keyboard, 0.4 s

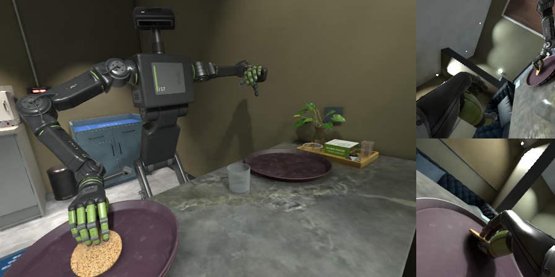R -271 314 375, 29 79 -54, 38 -61 -69, 6, tips 15 34 124, 21 54 125, 3 56 125, -13 53 121, -27 52 109. L 185 7 811, -8 65 -76, 52 68 52, 55, tips 15 -12 125, 21 -81 126, 4 -82 125, -13 -82 122, -28 -85 109. Camera 363, -2 25 97, 100 8 0

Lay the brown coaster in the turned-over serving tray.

R> a2 f7 w2 i3 j1 x6 thumb 0 -7 3 index 1 6 2 middle 0 2 1 ring 0 0 1 L> w1 x1
